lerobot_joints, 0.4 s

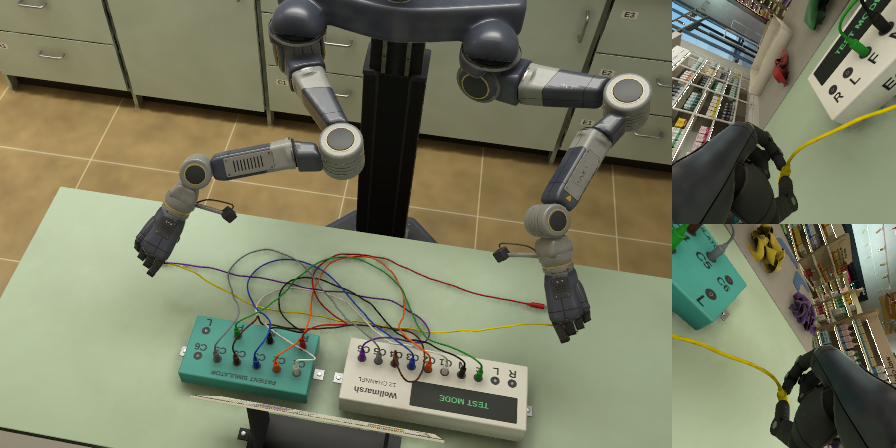R joints -25 84 96 95 -45 -49 -87, 554 -434 109, 6 -42 -91, 99 -10 11, 1, tips 18 35 106, 19 57 108, 7 45 63, -10 43 56, -22 41 51. L joints 67 99 -109 94 45 -51 51, 559 441 117, 7 41 -91, -99 -9 -12, 1, tips 18 -35 106, 19 -57 108, 7 -45 63, -10 -43 56, -22 -42 51. Torso joints 581. Base. Camera 1362 103 1427, -60 -10 -80, -18 98 1
{"right_j1.pos": -25.4, "right_j2.pos": 83.5, "right_j3.pos": 96.4, "right_j4.pos": 94.5, "right_j5.pos": -44.9, "right_j6.pos": -49.1, "right_j7.pos": -87.3, "right_grip.pos": 1, "right_thumb_x.pos": 17.7, "right_thumb_y.pos": 34.8, "right_thumb_z.pos": 106.1, "right_index_x.pos": 19.4, "right_index_y.pos": 57.1, "right_index_z.pos": 108.3, "right_middle_x.pos": 6.6, "right_middle_y.pos": 44.7, "right_middle_z.pos": 63.1, "right_ring_x.pos": -10.0, "right_ring_y.pos": 43.2, "right_ring_z.pos": 56.2, "right_little_x.pos": -21.8, "right_little_y.pos": 41.5, "right_little_z.pos": 50.9, "left_j1.pos": 66.9, "left_j2.pos": 98.8, "left_j3.pos": -109.5, "left_j4.pos": 93.8, "left_j5.pos": 45.0, "left_j6.pos": -50.7, "left_j7.pos": 50.6, "left_grip.pos": 1, "left_thumb_x.pos": 17.8, "left_thumb_y.pos": -34.7, "left_thumb_z.pos": 106.2, "left_index_x.pos": 19.1, "left_index_y.pos": -57.2, "left_index_z.pos": 107.7, "left_middle_x.pos": 6.7, "left_middle_y.pos": -44.6, "left_middle_z.pos": 62.8, "left_ring_x.pos": -10.1, "left_ring_y.pos": -42.9, "left_ring_z.pos": 56.2, "left_little_x.pos": -22.0, "left_little_y.pos": -42.0, "left_little_z.pos": 51.1, "t1.pos": 580.8, "forward.pos": 0.0, "left.pos": 0.0, "turn_left.pos": 0.0}

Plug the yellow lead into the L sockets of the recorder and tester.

{"right_j1.pos": -21.3, "right_j2.pos": 92.7, "right_j3.pos": 98.2, "right_j4.pos": 93.0, "right_j5.pos": -51.6, "right_j6.pos": -58.2, "right_j7.pos": -77.1, "right_grip.pos": 0, "right_thumb_x.pos": 19.0, "right_thumb_y.pos": 43.4, "right_thumb_z.pos": 102.1, "right_index_x.pos": 20.4, "right_index_y.pos": 48.7, "right_index_z.pos": 103.3, "right_middle_x.pos": 6.6, "right_middle_y.pos": 44.7, "right_middle_z.pos": 63.1, "right_ring_x.pos": -10.1, "right_ring_y.pos": 43.5, "right_ring_z.pos": 56.1, "right_little_x.pos": -21.1, "right_little_y.pos": 40.6, "right_little_z.pos": 51.7, "left_j1.pos": 70.7, "left_j2.pos": 98.6, "left_j3.pos": -102.5, "left_j4.pos": 91.5, "left_j5.pos": 61.4, "left_j6.pos": -44.5, "left_j7.pos": 47.0, "left_grip.pos": 0, "left_thumb_x.pos": 19.1, "left_thumb_y.pos": -44.3, "left_thumb_z.pos": 100.9, "left_index_x.pos": 20.3, "left_index_y.pos": -49.4, "left_index_z.pos": 103.1, "left_middle_x.pos": 6.7, "left_middle_y.pos": -44.6, "left_middle_z.pos": 62.7, "left_ring_x.pos": -10.5, "left_ring_y.pos": -42.5, "left_ring_z.pos": 55.9, "left_little_x.pos": -21.7, "left_little_y.pos": -42.0, "left_little_z.pos": 51.2, "t1.pos": 580.8, "forward.pos": -0.2, "left.pos": -0.1, "turn_left.pos": 0.0}
